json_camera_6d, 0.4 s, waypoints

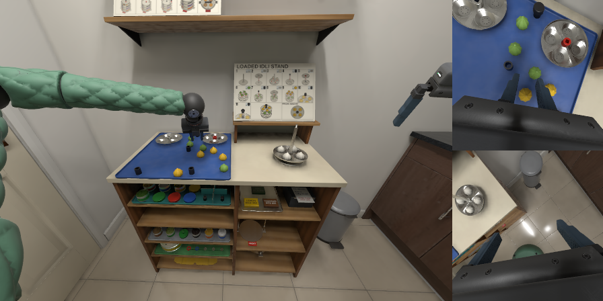R 469 -59 338, 16 67 72, 88 23 -41, 110. L -140 -61 729, -9 50 86, 98 -9 15, 33. Base. Camera 398, 0 -87 -49
{"right": {"position": [0.469, -0.059, 0.338], "rotation": [0.446, -0.703, 0.554, 0.880, 0.233, -0.414], "gripper": 0.110}, "left": {"position": [-0.140, -0.061, 0.729], "rotation": [-0.152, -0.864, 0.481, 0.984, -0.089, 0.152], "gripper": 0.033}, "base": [0.000, 0.000, 0.000]}

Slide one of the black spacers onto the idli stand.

{"right": {"position": [0.468, -0.059, 0.338], "rotation": [0.446, -0.703, 0.553, 0.880, 0.232, -0.415], "gripper": 0.110}, "left": {"position": [-0.193, -0.064, 0.753], "rotation": [0.074, -0.898, 0.434, 0.996, 0.044, -0.080], "gripper": 0.033}, "base": [0.000, 0.000, 0.000]}
